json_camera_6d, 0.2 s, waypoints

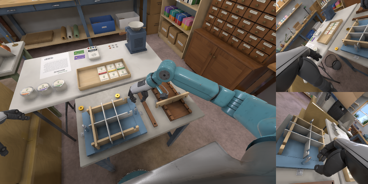R 2 41 602, 0 62 78, -99 -11 9, 21, tips 15 29 124, 24 64 125, 7 65 125. L -418 142 403, 0 62 79, 3 79 -62, 96, tips 15 12 123, 21 -106 124, 4 -106 125. Base. Camera 622, 0 -62 -79
{"right": {"position": [0.002, 0.041, 0.602], "rotation": [-0.143, 0.775, -0.616, -0.990, -0.113, 0.087], "gripper": 0.021, "thumb": [0.015, 0.029, 0.124], "index": [0.024, 0.064, 0.125], "middle": [0.007, 0.065, 0.125]}, "left": {"position": [-0.418, 0.142, 0.403], "rotation": [1.000, -0.017, 0.019, 0.025, 0.788, -0.615], "gripper": 0.096, "thumb": [0.015, 0.012, 0.123], "index": [0.021, -0.106, 0.124], "middle": [0.004, -0.106, 0.125]}, "base": [0.000, 0.000, 0.000]}

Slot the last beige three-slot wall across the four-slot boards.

{"right": {"position": [0.037, 0.032, 0.609], "rotation": [-0.304, 0.746, -0.593, -0.953, -0.239, 0.187], "gripper": 0.021, "thumb": [0.015, 0.030, 0.124], "index": [0.024, 0.065, 0.125], "middle": [0.007, 0.064, 0.125]}, "left": {"position": [-0.418, 0.142, 0.403], "rotation": [1.000, -0.016, 0.020, 0.025, 0.788, -0.616], "gripper": 0.096, "thumb": [0.015, 0.012, 0.123], "index": [0.021, -0.106, 0.124], "middle": [0.004, -0.106, 0.125]}, "base": [0.000, 0.000, 0.000]}
